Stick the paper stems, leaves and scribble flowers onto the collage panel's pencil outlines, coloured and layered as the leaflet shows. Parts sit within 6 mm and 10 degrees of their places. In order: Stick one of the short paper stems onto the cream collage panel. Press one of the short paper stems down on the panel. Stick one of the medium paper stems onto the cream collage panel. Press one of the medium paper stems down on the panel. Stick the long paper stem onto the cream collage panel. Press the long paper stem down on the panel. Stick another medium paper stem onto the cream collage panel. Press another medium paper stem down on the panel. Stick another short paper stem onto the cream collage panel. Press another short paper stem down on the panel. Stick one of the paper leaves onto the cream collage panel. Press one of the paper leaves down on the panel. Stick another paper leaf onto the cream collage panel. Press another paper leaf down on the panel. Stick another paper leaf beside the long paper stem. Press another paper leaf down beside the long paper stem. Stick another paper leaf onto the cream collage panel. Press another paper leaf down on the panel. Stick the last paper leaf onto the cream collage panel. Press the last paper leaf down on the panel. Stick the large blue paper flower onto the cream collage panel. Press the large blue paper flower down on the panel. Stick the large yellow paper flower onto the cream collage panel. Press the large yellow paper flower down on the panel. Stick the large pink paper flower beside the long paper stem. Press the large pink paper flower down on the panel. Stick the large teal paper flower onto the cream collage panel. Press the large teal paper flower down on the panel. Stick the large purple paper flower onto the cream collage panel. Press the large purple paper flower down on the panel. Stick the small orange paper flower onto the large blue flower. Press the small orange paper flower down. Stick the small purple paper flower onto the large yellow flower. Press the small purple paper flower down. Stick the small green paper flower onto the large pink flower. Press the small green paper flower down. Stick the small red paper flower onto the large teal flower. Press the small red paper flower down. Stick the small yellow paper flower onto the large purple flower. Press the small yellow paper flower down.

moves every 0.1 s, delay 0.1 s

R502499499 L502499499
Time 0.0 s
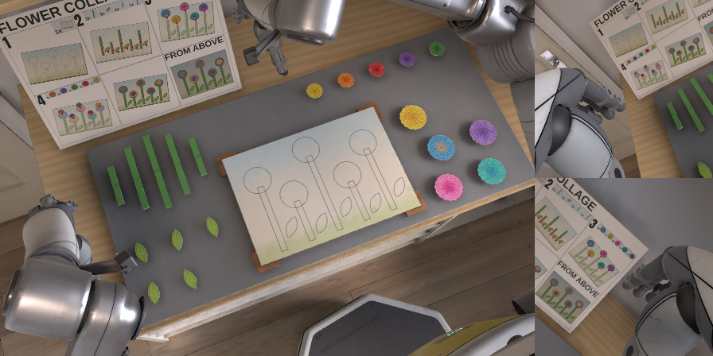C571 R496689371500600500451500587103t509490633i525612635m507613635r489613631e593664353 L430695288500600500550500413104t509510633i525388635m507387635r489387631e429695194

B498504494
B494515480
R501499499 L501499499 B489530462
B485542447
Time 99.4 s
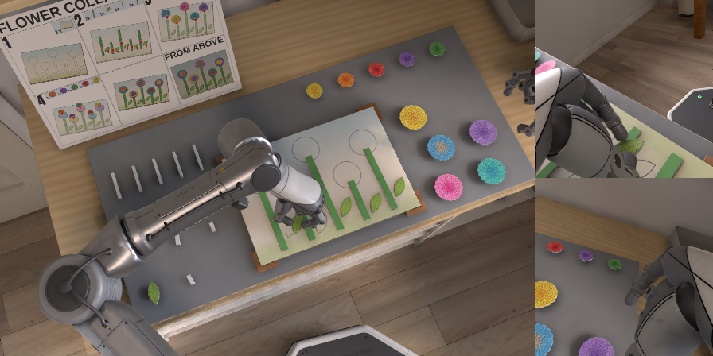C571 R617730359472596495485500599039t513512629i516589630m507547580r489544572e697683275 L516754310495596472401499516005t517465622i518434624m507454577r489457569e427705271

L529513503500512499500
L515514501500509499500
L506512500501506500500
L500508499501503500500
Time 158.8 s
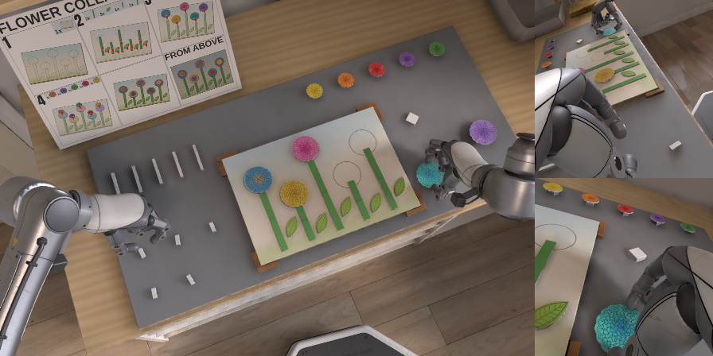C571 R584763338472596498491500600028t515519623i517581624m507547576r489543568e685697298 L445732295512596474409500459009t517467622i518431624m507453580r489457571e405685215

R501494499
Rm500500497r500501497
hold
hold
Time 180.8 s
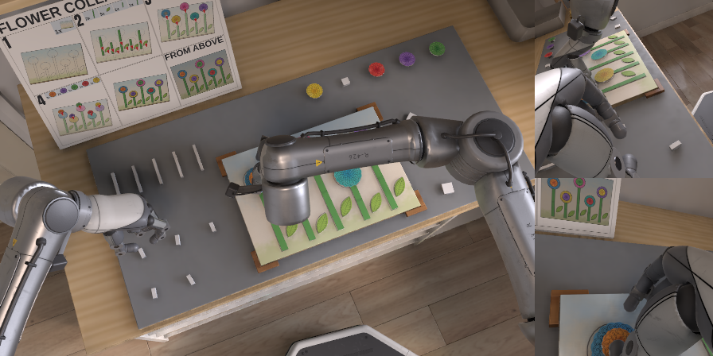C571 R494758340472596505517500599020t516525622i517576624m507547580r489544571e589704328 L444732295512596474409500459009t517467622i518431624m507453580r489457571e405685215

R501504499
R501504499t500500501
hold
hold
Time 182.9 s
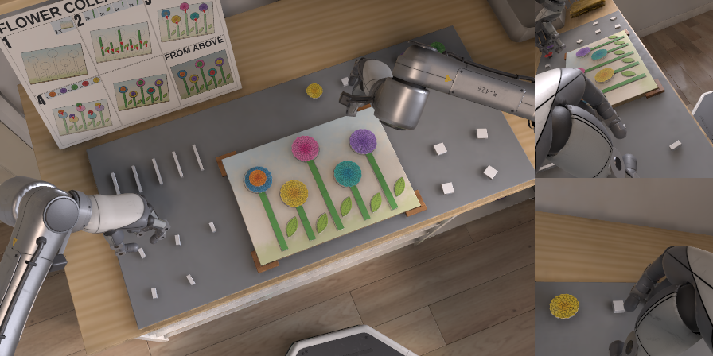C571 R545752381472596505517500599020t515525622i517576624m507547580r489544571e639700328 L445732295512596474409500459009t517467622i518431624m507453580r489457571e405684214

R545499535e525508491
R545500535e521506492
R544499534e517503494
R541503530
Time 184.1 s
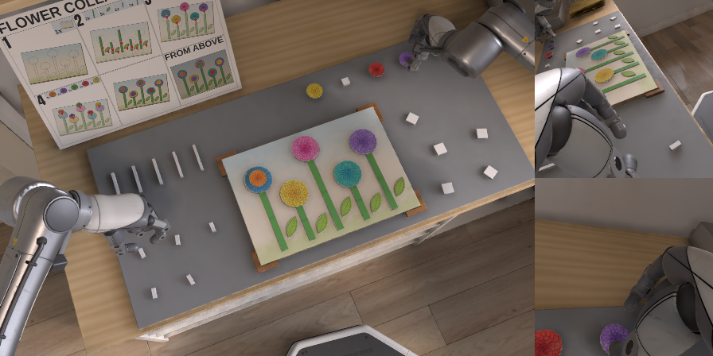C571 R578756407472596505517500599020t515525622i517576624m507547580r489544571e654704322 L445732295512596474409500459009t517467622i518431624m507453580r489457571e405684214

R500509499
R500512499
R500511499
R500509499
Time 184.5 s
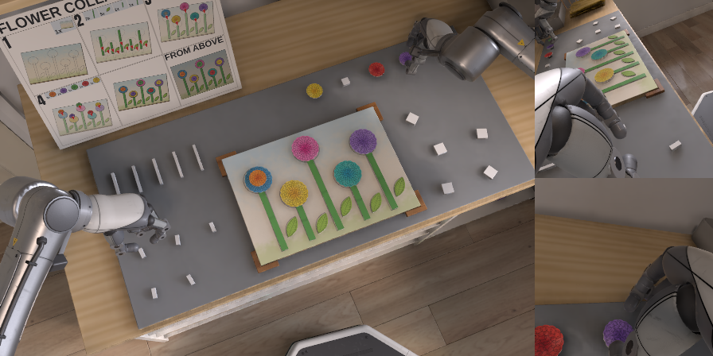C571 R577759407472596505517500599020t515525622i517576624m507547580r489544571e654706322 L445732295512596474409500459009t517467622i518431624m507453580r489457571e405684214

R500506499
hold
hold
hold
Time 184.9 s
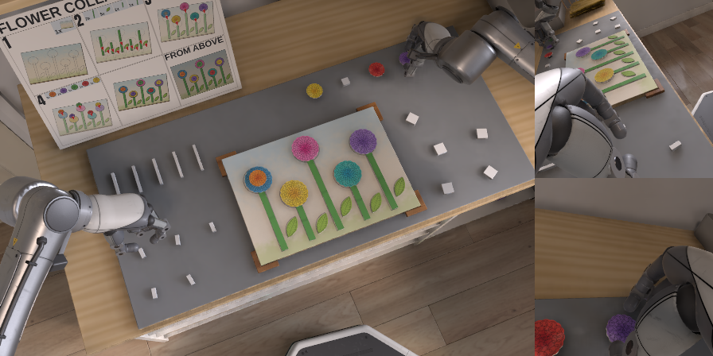C571 R577762407472596505517500599020t515525622i517576624m507547580r489544571e654707322 L445732295512596474409500459009t517467622i518431624m507453580r489457571e405684214

R501499499t500504500i500497500
Rt501505500i501495500
Rt501505500
Rt500501500i500495500
Ri500495500
Ri500495500
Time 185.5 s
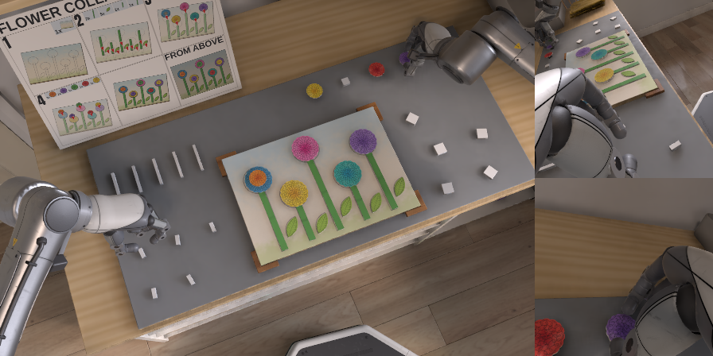C571 R577762407472596505517500599015t516528623i518571624m507547580r489544571e654707322 L445732295512596474409500459009t517467622i518431624m507453580r489457571e405684214

Rt500502499i500499499
Rt501505499i501498499m500500498r500500498
R500498498m500500497r500500497
R500494499i500497499m500500496r500500497
R501493499m500500497r500500497
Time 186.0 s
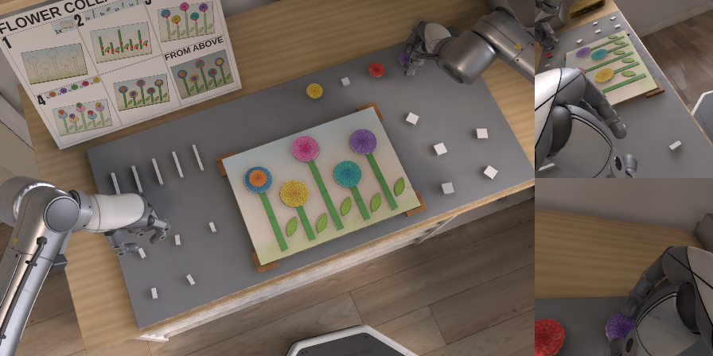C571 R577762407472596505517500599014t516528622i518570624m507547578r489544570e654707322 L445732295512596474409500459009t517467622i518431624m507453580r489457571e405684214

R501495499m500500497r500501497
hold
hold
hold
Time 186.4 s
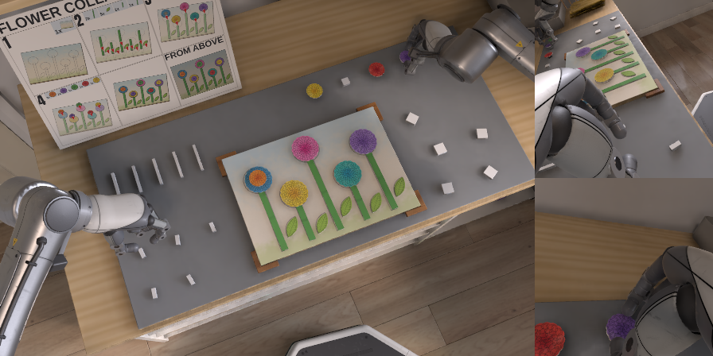C571 R577760407472596505517500599014t516528623i518570624m507547574r489545566e654706322 L445732295512596474409500459009t517467622i518431624m507453580r489457571e405684214

R500492498
R498485495501499501500t500503499
R490480485
R481483474500499500500r500500501
R472487465
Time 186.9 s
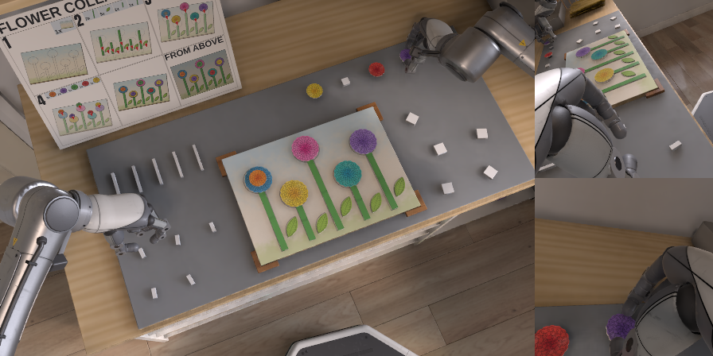C571 R576756404471596505516499599014t516528622i518570624m507547574r489545566e655704321 L445732295512596474409500459009t517467622i518431624m507453580r489457571e405684214

R468494460499499500500m500500501
R466497457500498500500
R466499457
R466499457
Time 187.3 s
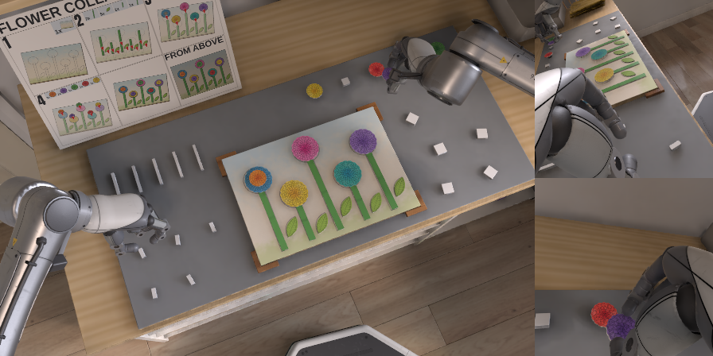C571 R563752389471596505515499599014t516528622i518570624m507547575r489545567e653702322 L445732295512596474409500459009t517467622i518431624m507453580r489457571e405684214

R466499457499499500500
R466499457499498500500
R467500457
R467500457
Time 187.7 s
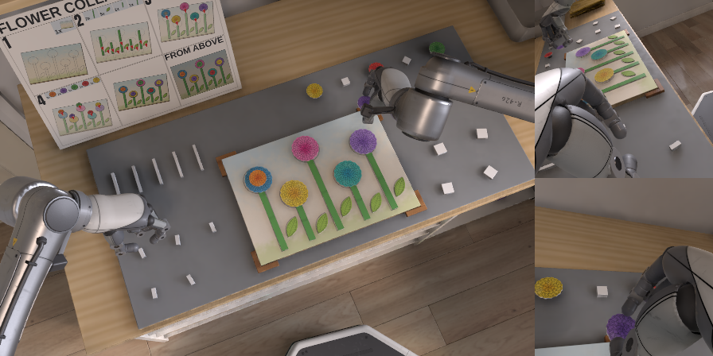C571 R549752372471596505513499599014t516528622i518570624m507547575r489545567e646701325 L445732295512596474409500459009t517467622i518431624m507453580r489457571e405684214

R467499457499499499500
R467499457499498499500
R467499457500498500500
R467499458
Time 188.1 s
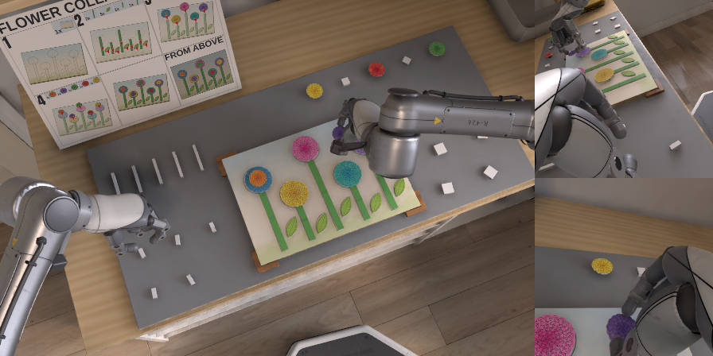C571 R535752355472596504512500599014t516528622i518570624m507547575r489545567e633701329 L444732295512596474409500459009t517467622i518431624m507453580r489457571e405684214

R467500458500499500500
R468501458499498500500
R470504460
R475508467
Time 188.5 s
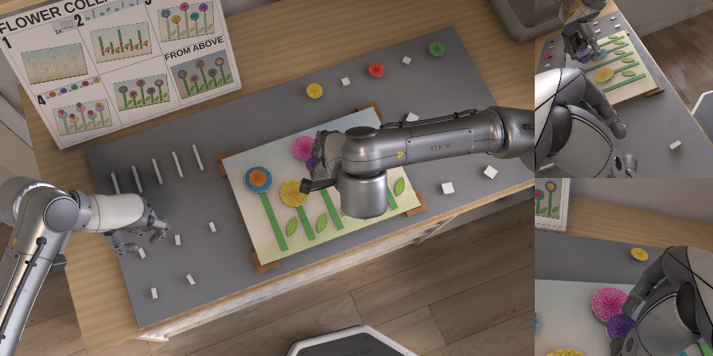C571 R521753338471596504510499599014t516528622i518570624m507547575r489545567e617701331 L444732295512596474409500459009t517467622i518431624m507453580r489457571e405684214

R482512476500499500500
R491512487e486513499
R497511494500499500500
R500508498
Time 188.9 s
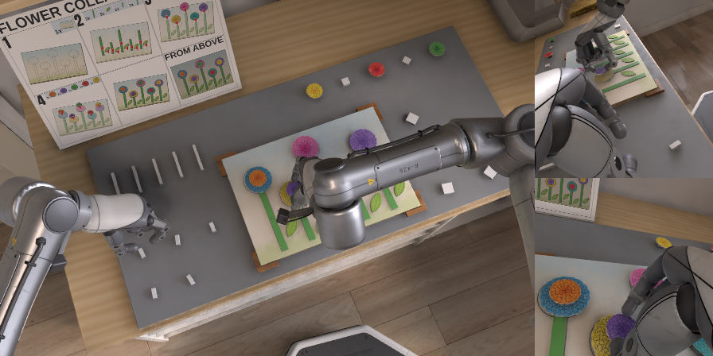C571 R512757328471596503509500600014t516528622i518570624m507547575r489545567e606704331 L444732295512596474409500459009t517467622i518431624m507453580r489457571e405684215

R501504499
R501501499
hold
hold
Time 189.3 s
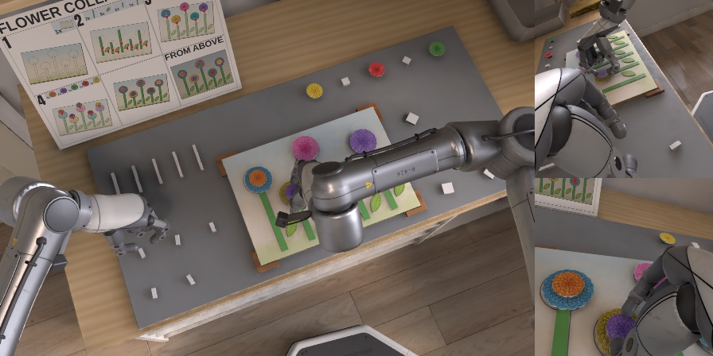C571 R512759328471596503508499600014t516528622i518571624m507547575r489545567e605706331 L445732295512596474409500459009t517467622i518431624m507453580r489457571e405684214

Rt500502500i500498499
Rt500501500i500499500
Rt500499500i500501500
hold
Rt500498500i500502500
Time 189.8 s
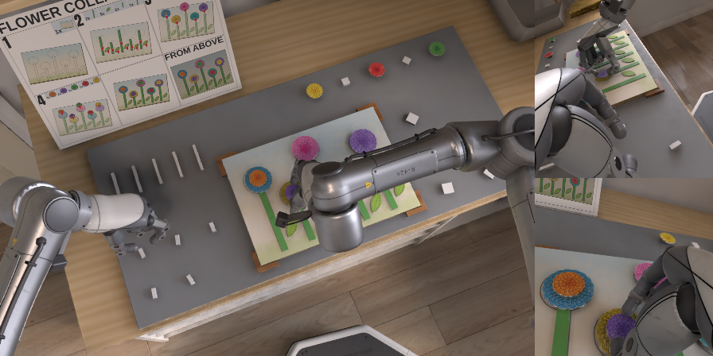C571 R512759328471596503508500600014t516528622i518571624m507547575r489545567e605706331 L444732295512596474409500459009t517467622i518431624m507453580r489457571e405684214

hold
Rt499496500i499504500
Ri499505500m500500502r500499502
Rt500498500m500500503r500499503
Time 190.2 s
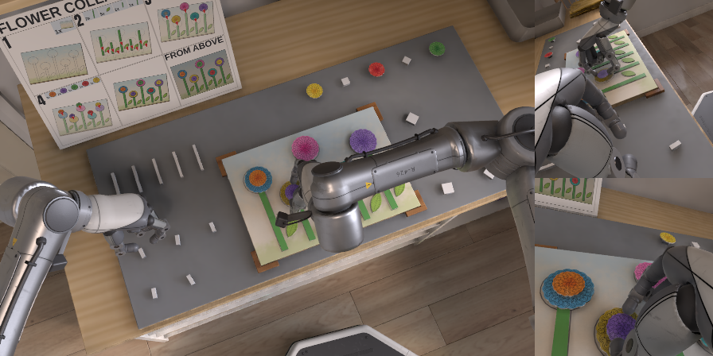C571 R512760328471596503508500600017t516526622i518573624m507547575r489545567e605706331 L444732295512596474409500459009t517467622i518431624m507453580r489457571e405684214

Ri500502500m500500504r500499504
hold
R501496499m500500502
R501493501
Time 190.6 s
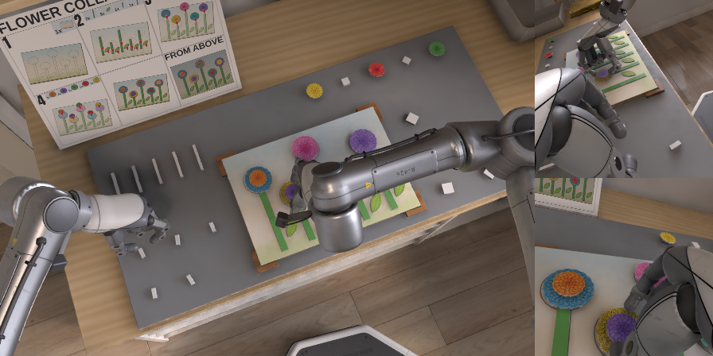C571 R512760328471596503508500600021t515524622i517577624m507547579r489543571e605706331 L444732295512596474409500459009t517467622i518431624m507453580r489457571e405684214

R501494509
R501498516
R501502513
R501504506
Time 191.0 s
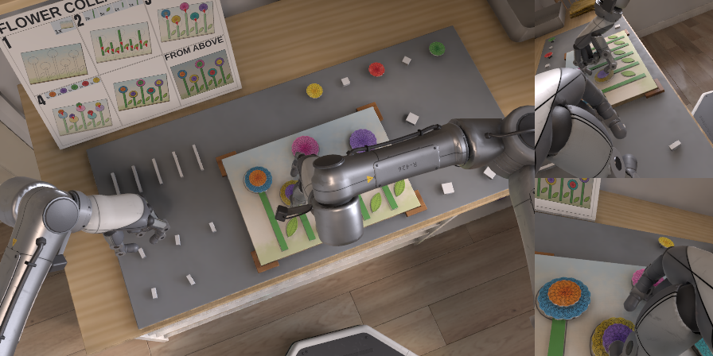C571 R512758331472596503508500600021t515524622i517577624m507547580r489543571e607705331 L444732295512596474409500459009t517467622i518431624m507453580r489457571e405684214

R501504500
R501504499
hold
R501504500
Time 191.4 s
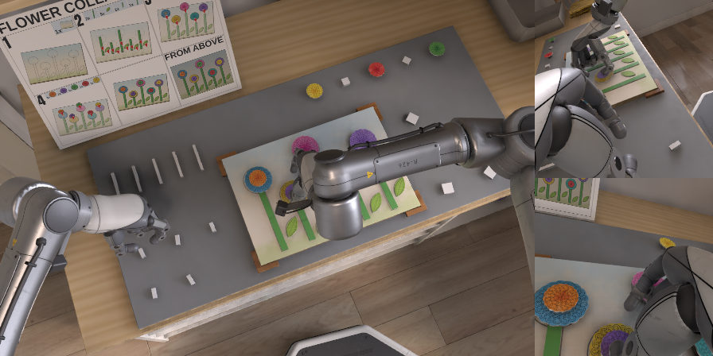C571 R512759332471596503508500600020t516525621i517577624m507547580r489543571e607705331 L445732295512596474409500459009t517467622i518431624m507453580r489457571e405684214

hold
Rt500500502
R501503500
R502498500
R503492501t500500503
R508486507
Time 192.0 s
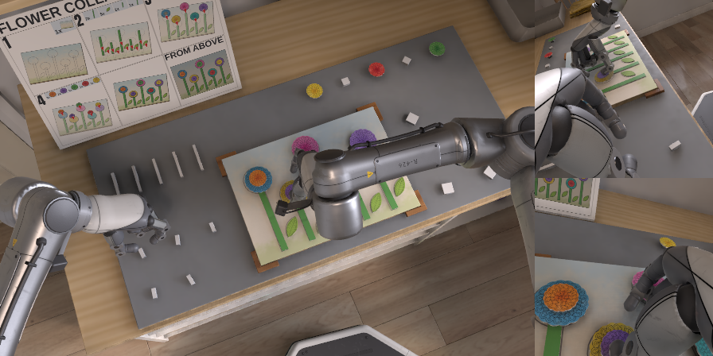C571 R512759332471596502508500600020t515525622i517577624m507547580r489543571e607705331 L444732295512596474409500459009t517467622i518431624m507453580r489457571e405684215

R516481514t500499500
R526483523500501500500t500500499
R534488530
R538495536500501500500t500500499
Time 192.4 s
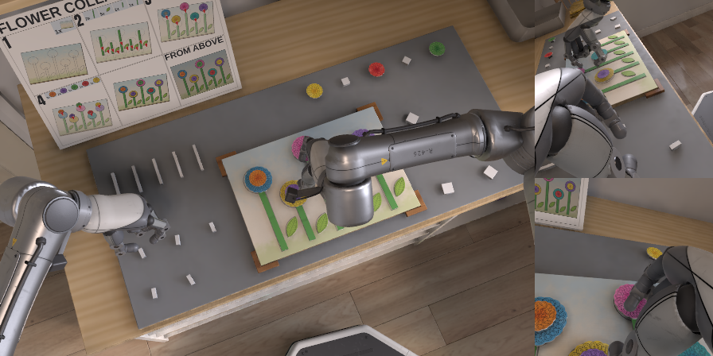C571 R518753338472596503509500600021t515524623i517577624m507547580r489543571e614701331 L444732295512596474409500459009t517467622i518431624m507453580r489457571e405684214

R540498538500501500500
R540499538
R541499538500502500500
R540499538
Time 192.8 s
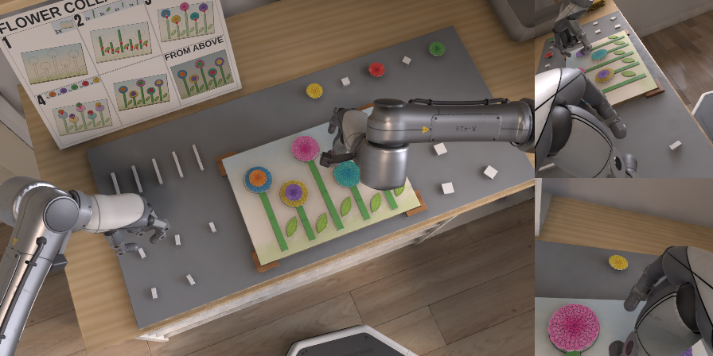C571 R533752353472596503510500600021t515524622i517577624m507547580r489543571e632700329 L445732295512596474409500459009t517467622i518431624m507453580r489457571e405684214

R540499538
R540499538501501501500
R541499538
R541499538501502500500
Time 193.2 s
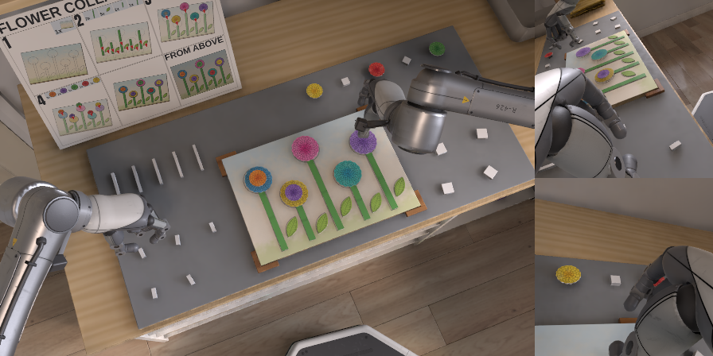C571 R549752369472596503511500599021t515524622i517577624m507547580r489543571e647699325 L445732295512596474409500459009t517467622i518431624m507453580r489457571e405684214

R540499538500502500500
R540499537
R540499538
R541499538501501500500
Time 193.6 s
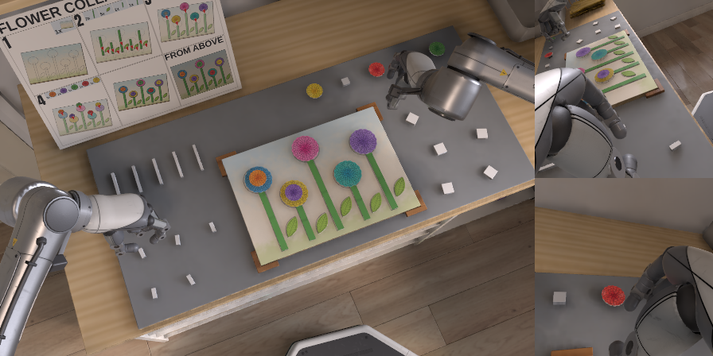C571 R566752385472596503513500599021t515524622i517577624m507547580r489543571e656700321 L445732295512596474409500459009t517467622i518431624m507453580r489457571e405684214

R541500538501502500500
R540499537
R539500536
R536502534501502501500
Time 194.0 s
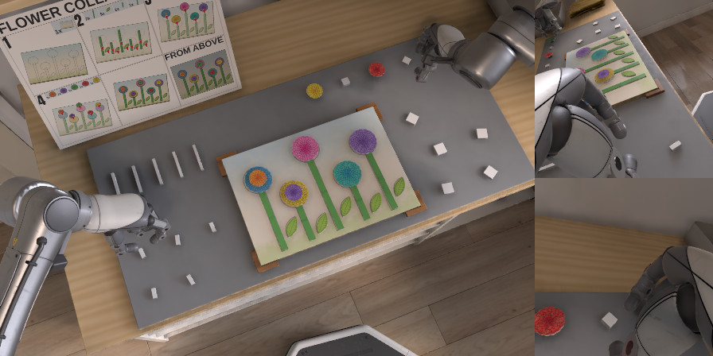C571 R582752400472596504515500599021t515524622i517577624m507547580r489543571e661701318 L445732295512596474409500459009t517467622i518431624m507453580r489457571e405684214

R531505529
R520508519
R511509509
R504506502
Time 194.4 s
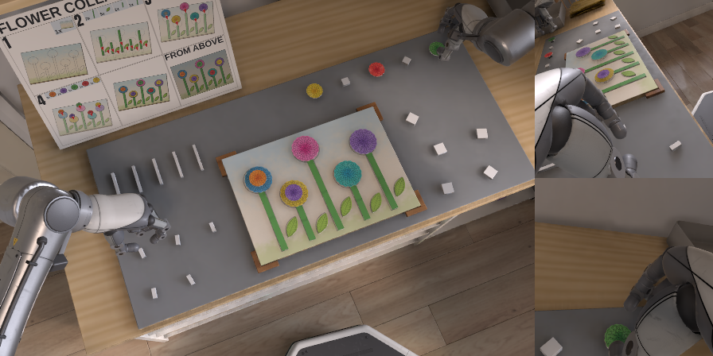C571 R595754412471596504516500599021t515524622i517577624m507547580r489543571e662703318 L445732295512596474409500459009t517467622i518431624m507453580r489457571e405684214

hold
hold
hold
R499504499500501499500
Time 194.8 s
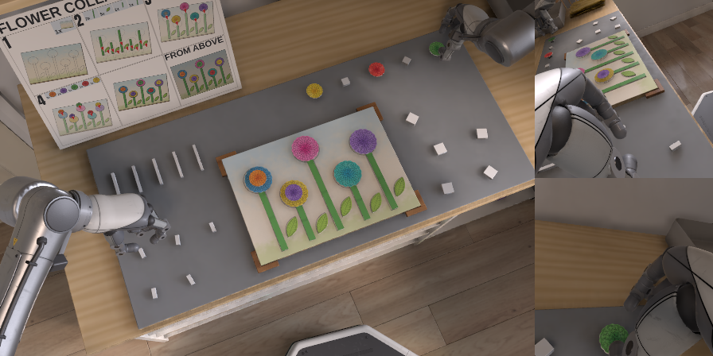C571 R596756413471596505516500599021t515524622i517577624m507547580r489543571e662704318 L445732295512596474409500459009t517467622i518431624m507453580r489457571e405684214

R498509499
R498513499
R499513499
R500509498
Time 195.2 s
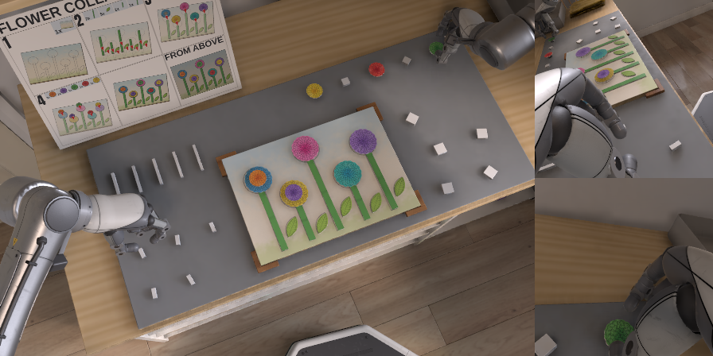C571 R595760413472596505517500599021t515524622i517577624m507547580r489543571e661706318 L445732295512596474409500459009t517467622i518431624m507453580r489457571e405684214

R501505499
R501501499500500500500
hold
R500499499
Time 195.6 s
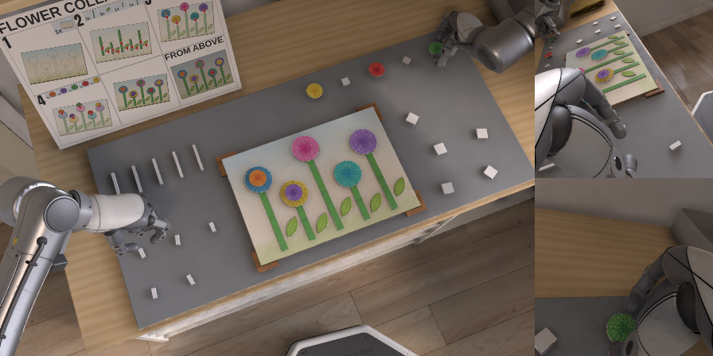C571 R595762413472596505517500599021t515524622i517577624m507547580r489543571e661707318 L445732295512596474409500459009t517467622i518431624m507453580r489457571e405684214

hold
Rt500502500i500498500
Rt501505500i501494500
hold
Rt501505500i501494500
Rt500499500i500494500
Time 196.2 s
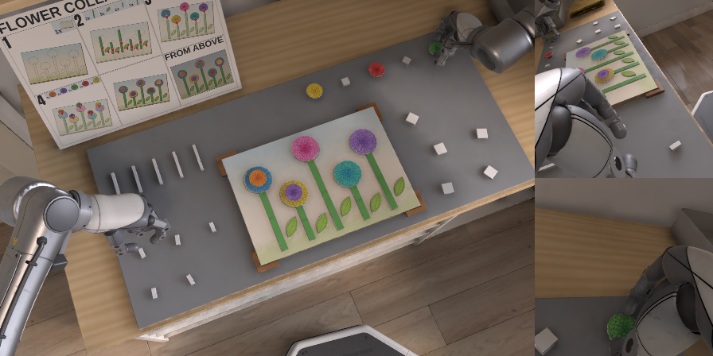C571 R595762413472596505517500599015t516528622i518572624m507547580r489543571e661707318 L445732295512596474409500459009t517467622i518431624m507453580r489457571e405684214

Ri500497500
Rt500503499i500497498m500500499r500500499
Rm500500497r500500497
Rt500505499i500497498
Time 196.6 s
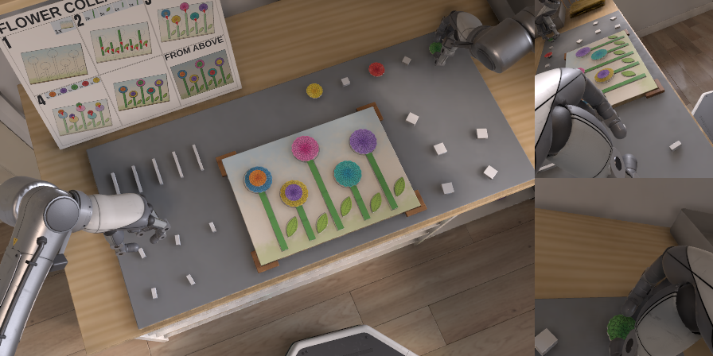C571 R595762413472596505517500599014t516527622i518570624m507547579r489544570e661707318 L445732295512596474409500459009t517467622i518431624m507453580r489457571e405684214

R501496499m500500497r500500497
R501493499m500500497r500501498
R500493499r500501498
hold
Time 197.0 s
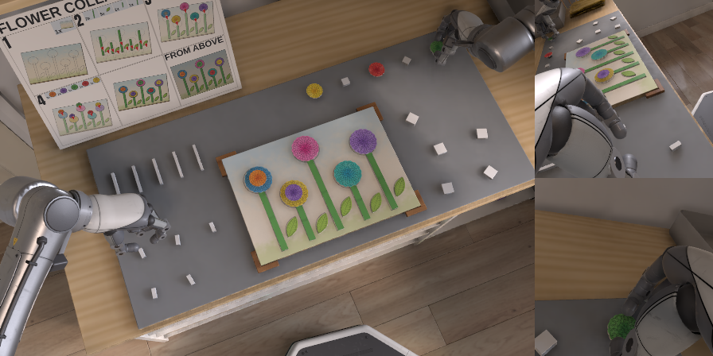C571 R595761413472596505517500599014t516528622i518570623m507547575r489544567e661706318 L445732295512596474409500459009t517467622i518431624m507453580r489457571e405684214

hold
hold
R500492498
R497484496500499500500t500504499i500497499
R487480488500498500500
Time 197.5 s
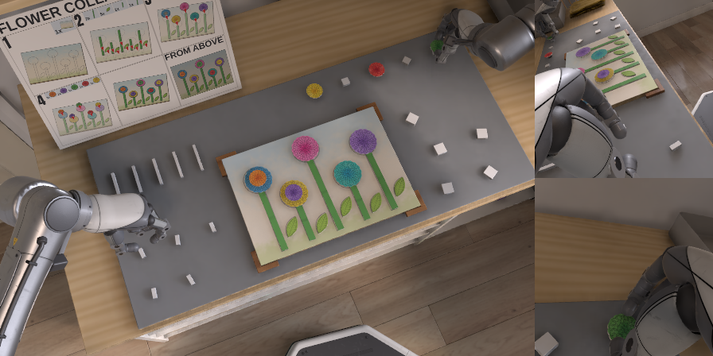C571 R594759413472596505517500599014t516528622i518570623m507547575r489545566e661706318 L445732295512596474409500459009t517467622i518431624m507453580r489457571e405684214

R475482479500497500500
R464487470
R458493464500498500500i500498500r500500501
R455498462499497500500
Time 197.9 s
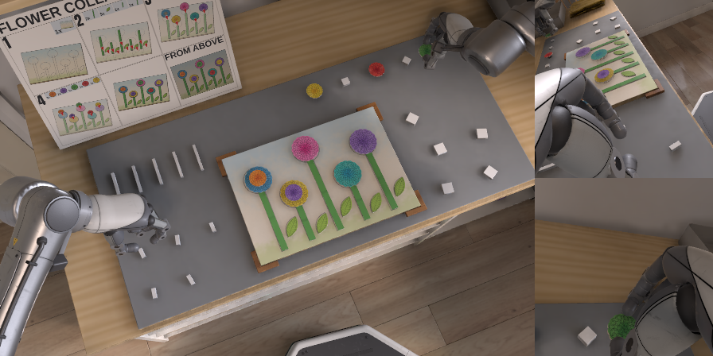C571 R583753404472596504514500599014t516528622i518570624m507547575r489545566e660702318 L445732295512596474409500459009t517467622i518431624m507453580r489457571e405684214

R454499462499497500500t500503499m500500501
R454499462499497500500
R454499462500497500500
R455499462500497500500
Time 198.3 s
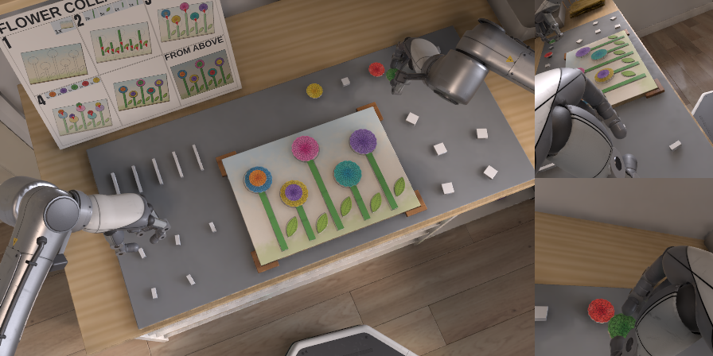C571 R564752389472596503510500599014t516529622i518571624m507547575r489545567e655700321 L445732295512596474409500459009t517467622i518431624m507453580r489457571e405684214

R455499462500497500500
R455499462499497500500
R455500462499497500500e467506511
R455499462500497500500
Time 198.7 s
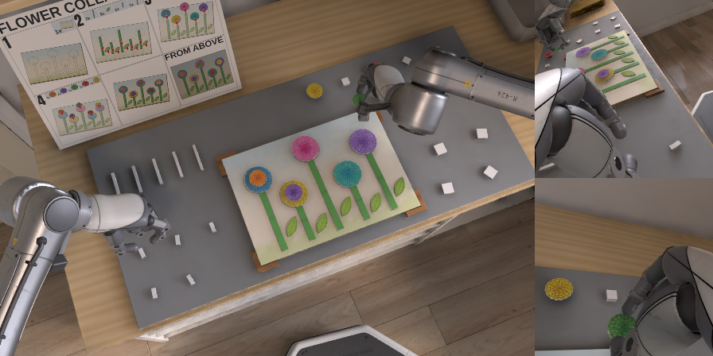C571 R545752374472596502507500600014t516529622i518571624m507547575r489545567e645700326 L445732295512596474409500459009t517467622i518431624m507453580r489457571e405684214

R456500462500497500500
R458501464
R461504467499497500500
R469508473500497500500
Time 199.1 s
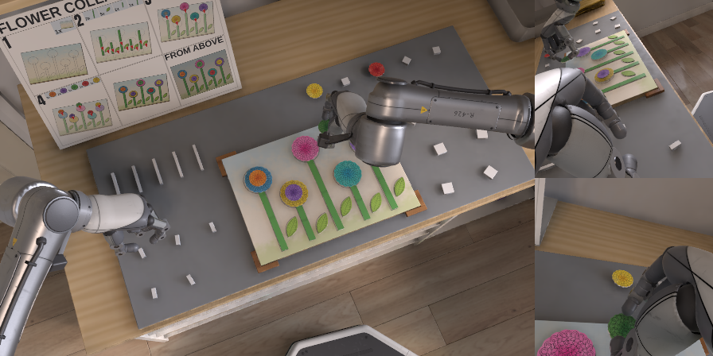C571 R527753359472596501503500600014t516529622i518571624m507547575r489545567e630701330 L444732295512596474409500459009t517467622i518431624m507453580r489457571e405684214

R478512480500497500500
R489512489500498501500
R496511495
R500508498
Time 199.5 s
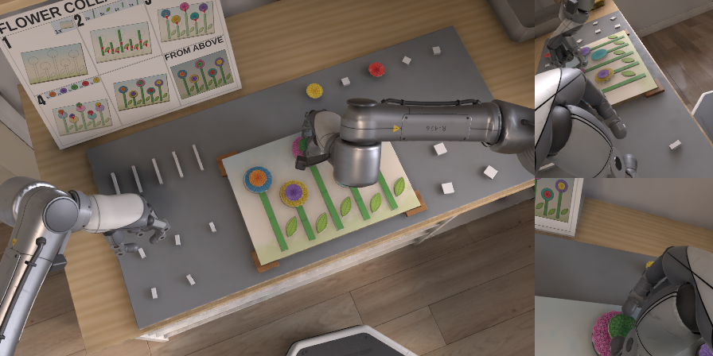C571 R519758352472596500500500600013t516529622i518571624m507547575r489545567e621704331 L444732295512596474409500459009t517467622i518431624m507453580r489457571e405684214

R501505499
hold
hold
Rt500502500
Rt500499500i500501499m500500502r500499502
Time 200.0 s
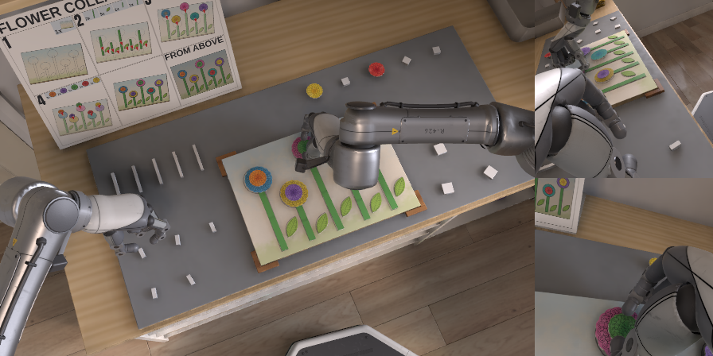C571 R518759352471596500500500600014t516529622i518571624m507547575r489545567e620705331 L444732295512596474409500459009t517467622i518431624m507453580r489457571e405684214

Rt499497500i499504499m500500504r500499504
Rt499496500i499506499m500500504r500499504
Ri499506500
Ri500503500
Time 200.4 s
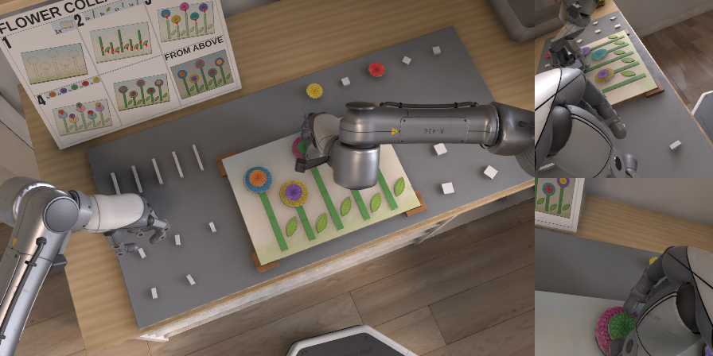C571 R518760352472596500500500600018t516526622i517575623m507547579r489543571e620705331 L444732295512596474409500459009t517467622i518431624m507453580r489457571e405684214

R501497499
R501494499
R501493505
R500496515
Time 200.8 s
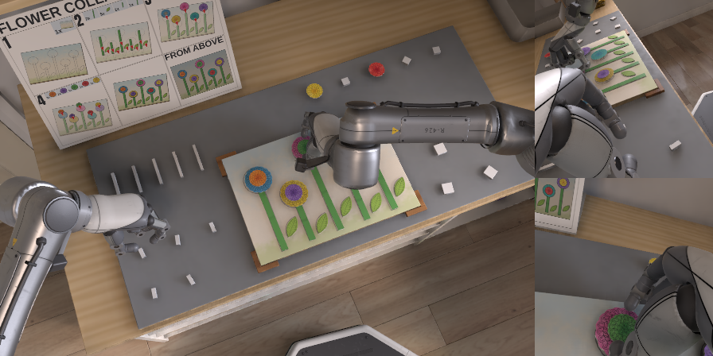C571 R518759352472596500500500600021t515525622i517577623m507547580r489543571e620705331 L444732295512596474409500459009t517467622i518431624m507453580r489457571e405684214

R500500517
R500503509
R501504501
R501504499
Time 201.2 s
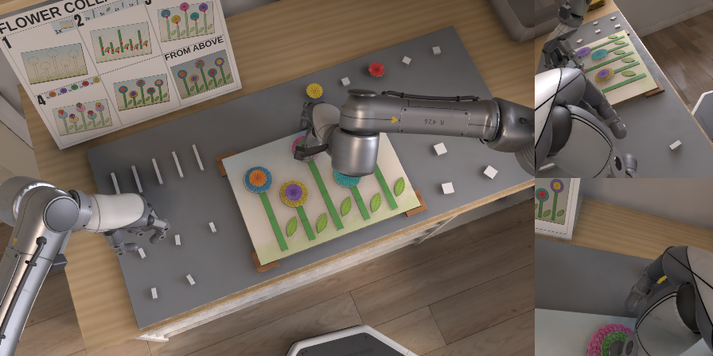C571 R518759357472596500500500600021t516525621i517577623m507547580r489543571e620705331 L445732295512596474409500459009t517467622i518431624m507453580r489457571e405684214

R501505499t500500501
hold
Rt500499502
hold
Rt500498503
R502501500
